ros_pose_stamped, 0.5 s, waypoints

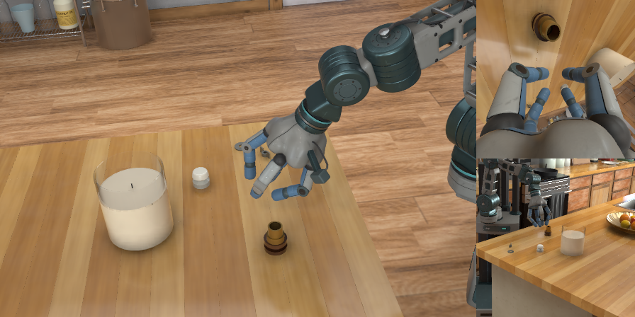R 500 320 92, 46 20 -87, 86 14 49, 40, tips 0 -30 157, 29 0 157, 0 29 158, -29 0 157. Camera -2 940 720, 55 -60 -58, -77 -64 -6
pose: {position: {x: 0.5004, y: 0.3195, z: 0.0920}, orientation: {x: 0.614, y: 0.746, z: 0.230, w: 0.117}}
gripper: {position: 0.0401}
thumb: {thumb_x: 0.0000, thumb_y: -0.0297, thumb_z: 0.1574}
index: {index_x: 0.0295, index_y: 0.0000, index_z: 0.1573}
middle: {middle_x: 0.0000, middle_y: 0.0294, middle_z: 0.1577}
ring: {ring_x: -0.0294, ring_y: 0.0000, ring_z: 0.1575}

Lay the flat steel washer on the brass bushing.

pose: {position: {x: 0.6452, y: 0.2016, z: 0.0678}, orientation: {x: 0.628, y: 0.759, z: 0.145, w: 0.093}}
gripper: {position: 0.0399}
index: {index_x: 0.0301, index_y: 0.0000, index_z: 0.1573}
middle: {middle_x: 0.0000, middle_y: 0.0299, middle_z: 0.1576}
ring: {ring_x: -0.0296, ring_y: 0.0000, ring_z: 0.1574}
